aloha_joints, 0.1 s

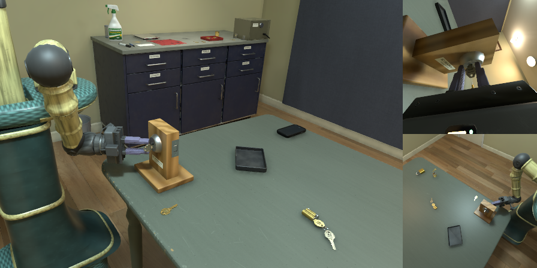R joints 103 75 7 138 116 100 -122, 213 -385 119, 79 -62 1, -2 0 100, 25. Torso joints 671. Camera -164 -1150 581, 55 71 -44, 80 -60 5
[1.794, 1.309, 0.120, 2.407, 2.022, 1.743, -2.128, 0.22, 0.671]

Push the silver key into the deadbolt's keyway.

[1.791, 1.305, 0.121, 2.404, 2.020, 1.737, -2.121, 0.36, 0.672]
